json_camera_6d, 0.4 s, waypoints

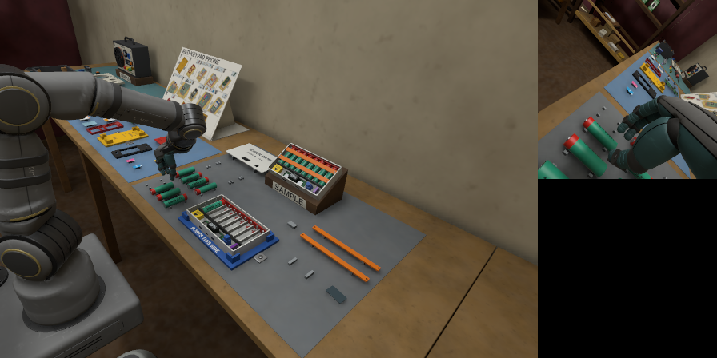R -271 -14 854, -8 83 54, -68 -45 58, 22, tips 12 22 104, 20 56 105, 5 57 106. Base. Camera 508, 6 -85 -52
{"arm": {"position": [-0.271, -0.014, 0.854], "rotation": [-0.730, 0.320, -0.604, -0.678, -0.448, 0.582], "gripper": 0.022, "thumb": [0.012, 0.022, 0.104], "index": [0.020, 0.056, 0.105], "middle": [0.005, 0.057, 0.106]}, "base": [0.000, 0.000, 0.000]}

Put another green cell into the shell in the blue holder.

{"arm": {"position": [-0.294, -0.012, 0.870], "rotation": [-0.733, 0.317, -0.602, -0.678, -0.414, 0.607], "gripper": 0.023, "thumb": [0.013, 0.021, 0.105], "index": [0.020, 0.056, 0.105], "middle": [0.005, 0.057, 0.106]}, "base": [0.000, 0.000, 0.000]}
